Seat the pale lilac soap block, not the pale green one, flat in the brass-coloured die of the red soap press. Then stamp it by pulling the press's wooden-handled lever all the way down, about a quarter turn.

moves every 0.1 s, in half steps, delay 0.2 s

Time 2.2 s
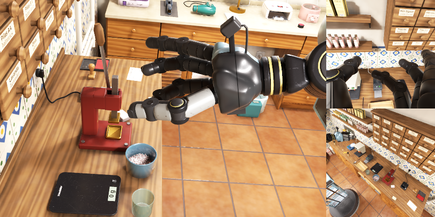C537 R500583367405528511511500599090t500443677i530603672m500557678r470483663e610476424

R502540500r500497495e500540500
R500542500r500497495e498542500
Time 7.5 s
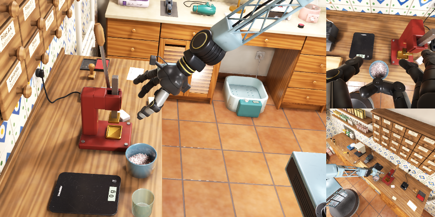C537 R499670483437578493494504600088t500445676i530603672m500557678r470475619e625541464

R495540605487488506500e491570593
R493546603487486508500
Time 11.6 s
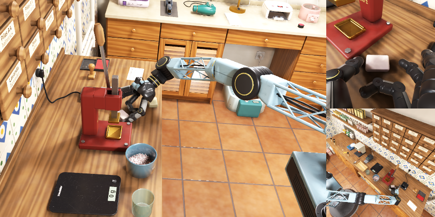C537 R478739552435558450437497578072t500451676i530603672m500547679r470475619e594657505

Rm500488501
Rm500487500
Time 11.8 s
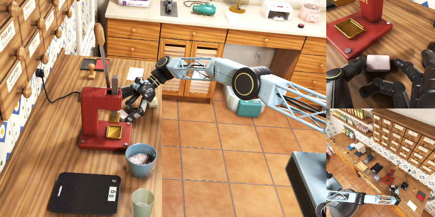C537 R478739552435558450437497578067t500453676i530603672m500544680r470475619e594657505

Rm500487499
Rt500501499m500486498
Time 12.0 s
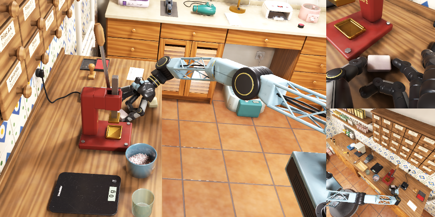C537 R478739552435558450437497578058t500455676i530603672m500537681r470475619e594657505

Rt500502499m500485497
Rt500505498
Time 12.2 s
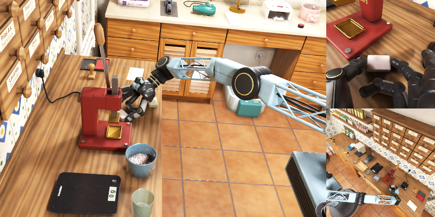C537 R478739552435558450437497578056t500454676i530603672m500533681r470475619e594657505

Rt500508498
Rt500512498
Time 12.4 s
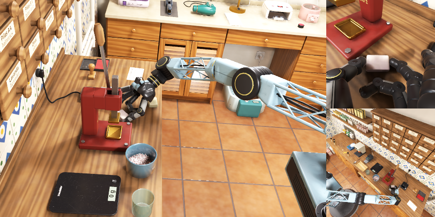C537 R478739552435558450437497578055t500452676i530603672m500530681r470475619e594657505

R502496500t500515498
R502486500
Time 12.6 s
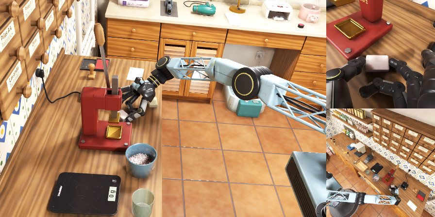C537 R478739552435558450437497578055t500452675i530603672m500530681r470475619e594657505

R502472500
R504460499498500502500
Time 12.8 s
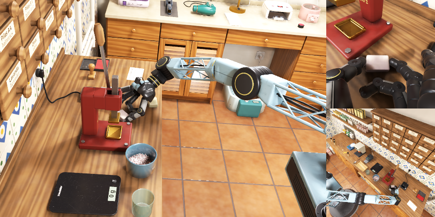C537 R478738553435558450437497578054t500455675i530603672m500532681r470475619e594655506

R506452497496500503500
R513452494491506508500
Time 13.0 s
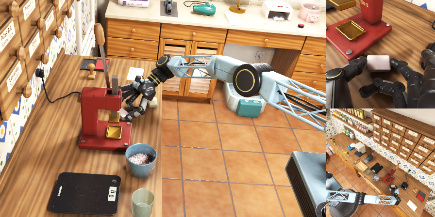C537 R478734552435557450437497578054t500455675i530603672m500533681r470475619e595650507

R519456490488512512500
R528462487486516513500
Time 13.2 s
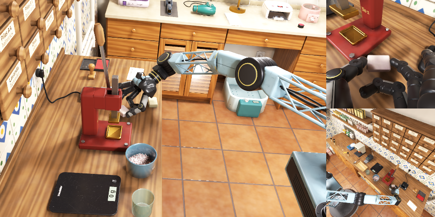C537 R479729552433554450439497579054t500456675i530603672m500533681r470475619e597643509

R531470482486518511500
R536478475485522509500e555422524
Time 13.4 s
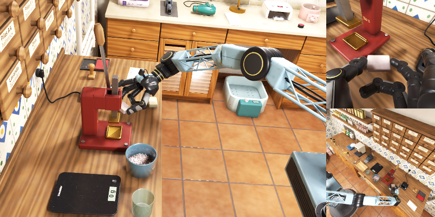C537 R481726551428550451442498582054t500456675i530603672m500533681r470475619e602633512

R542484472485524507500
R544490465489526504500
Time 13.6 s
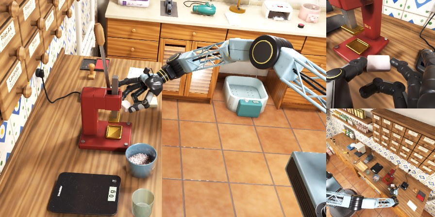C537 R485722548422543455451501587054t500456675i530603672m500533681r470475619e608625515

R546496461492530499500
R542502453493530497500
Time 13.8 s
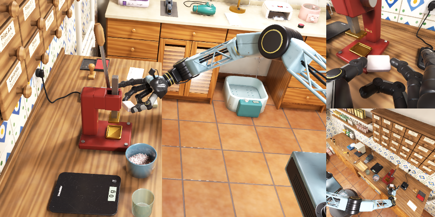C537 R488721545418540460457503590054t500456675i530603672m500533681r470475619e616617517

R539504448497530494500
R533506447501528492500
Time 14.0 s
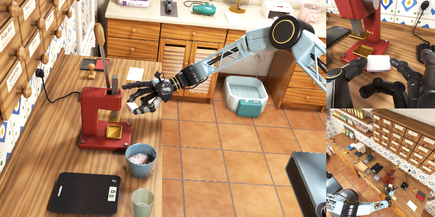C537 R493721541414540469468506595054t500456675i530603672m500533681r470475619e624610519

R525504449502524489500e550468507
R518506452504520489500e535476504
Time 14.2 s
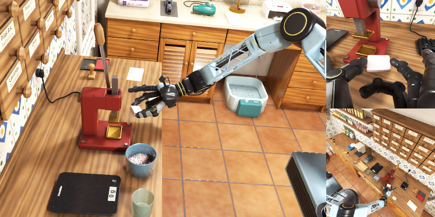C537 R497721534411542481482507598054t500456675i530603672m500533681r470475619e631606520

R511506459506514489500e520478498
R508504464506510491500
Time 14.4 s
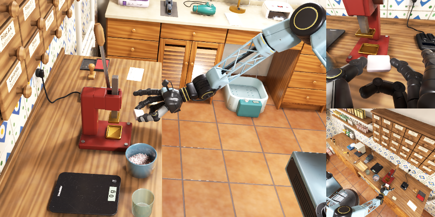C537 R499722530412545487488507599054t500456675i530603672m500533681r470475619e636604521

R504504467506510491500
R502504465506510491500
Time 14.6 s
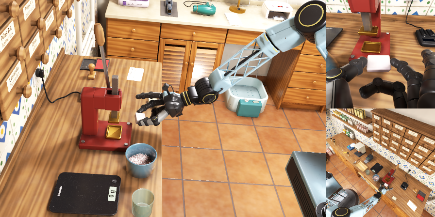C537 R500723526413548492494505600054t500456675i530603672m500533681r470475619e636601520

R499504464506510491500
R500504469508510490500
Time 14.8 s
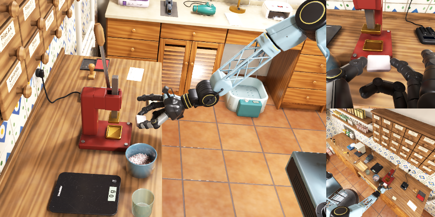C537 R500723522414551496497503600054t500456675i530603672m500533681r470475619e631596516

R500502476506508491500
R499500484505504495500
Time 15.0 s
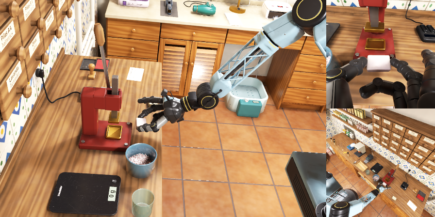C537 R501724518416555502502499600054t500456675i530603672m500533681r470475619e624590511

hold
hold
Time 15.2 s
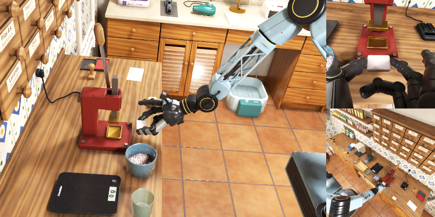C537 R501724516418557504503498600054t500456675i530603672m500533681r470475619e620587507

hold
hold
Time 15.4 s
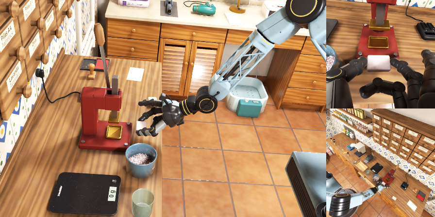C537 R501724516418557504503497600054t500456675i530603672m500533681r470475619e619587507

hold
R486500501500502500500
R469500500e480508493
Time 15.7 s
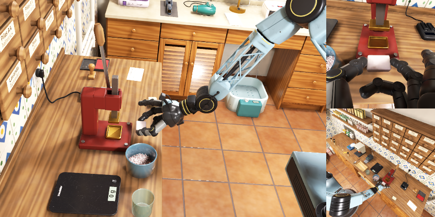C537 R501724516418557504503497600054t500456675i530603672m500533681r470475619e619587507

R453502497500502500500e470512491
R443502498500504500500e461514487
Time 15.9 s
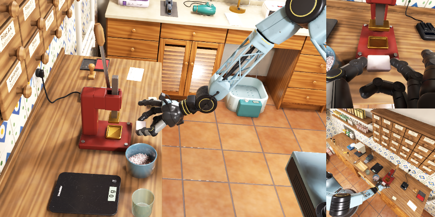C537 R497724516418557505504497600054t500456675i530603672m500533681r470475619e617588506

R433502498
R426504497500504500500
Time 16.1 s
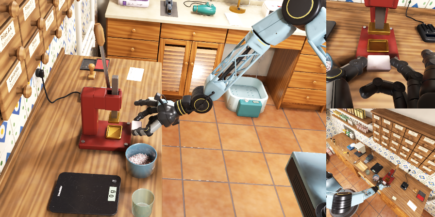C537 R491725516418557506505497600054t500456675i530603672m500533681r470475619e613589505

R433504498
R444504496
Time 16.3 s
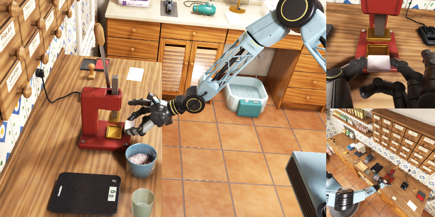C537 R485725516418557506506498600054t500456675i530603672m500533681r470475619e608592503

R463510499500502500500
R478514500e479518494
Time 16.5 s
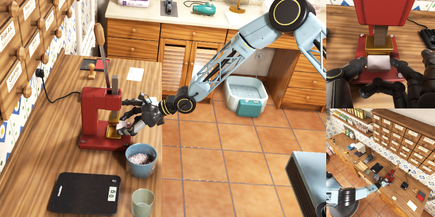C537 R478726516418557507507498600054t500456675i530603672m500533681r470475619e604594501

R490508500e489510498
Re496504499
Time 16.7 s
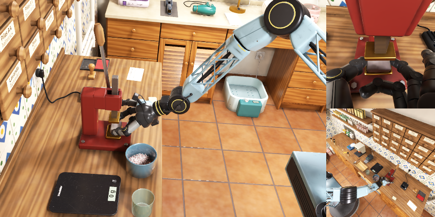C537 R475727515418557507507498600054t500456675i530603672m500533681r470475619e601596501

hold
hold
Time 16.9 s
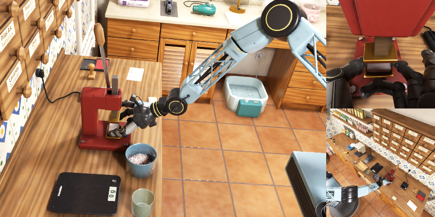C537 R474728516418557507507498600054t500456675i530603672m500533681r470475619e601597501

R502504500502500500500
R502508500
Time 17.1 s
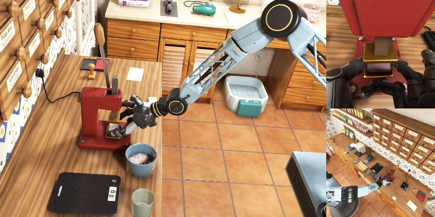C537 R474728516418557507507498600054t500456675i530603672m500533681r470475619e601597501

R502510500500498502500
R502510500
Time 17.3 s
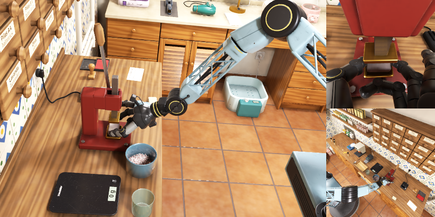C537 R474729515418557508507497600054t500456675i530603672m500533681r470475619e600597500

R502508502500500500500
R500504500
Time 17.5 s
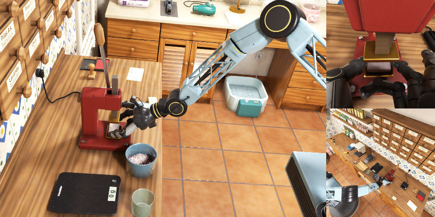C537 R474730516418556507507497600054t500456675i530603672m500533681r470475619e600599501

hold
hold
